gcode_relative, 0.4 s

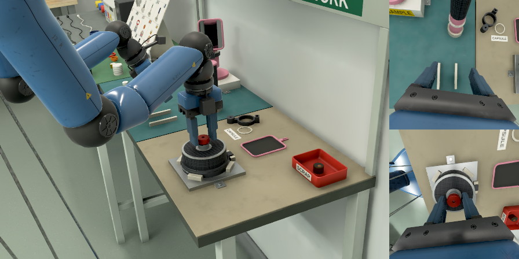R 466 17 92, 0 0 -100, 100 8 0, 40. L 474 337 95, 48 -7 -87, -14 -99 0, 76. Base. Camera 119 -891 616, 30 84 -46, 92 -38 -8

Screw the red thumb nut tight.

T1 G91 G1 X-0.1 Y0.1 Z0.9 A0.0 B-0.1 C48.3 S39.7
